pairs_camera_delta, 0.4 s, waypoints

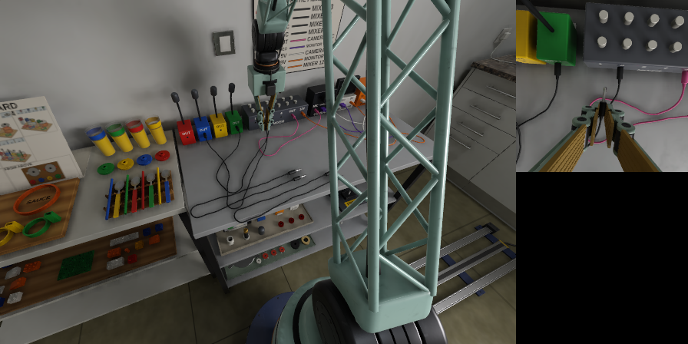R 29 -205 891, 0 64 77, 96 -22 18, 12. Base. Head -22 47. Camera 607, 0 -68 -74

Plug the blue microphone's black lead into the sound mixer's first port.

position x=-18 y=-1 z=+37 rotation rx=+0.5 ry=-3.8 rz=-2.6 grip=-6 | base forward=+0 left=-1 turn_left=+0.0
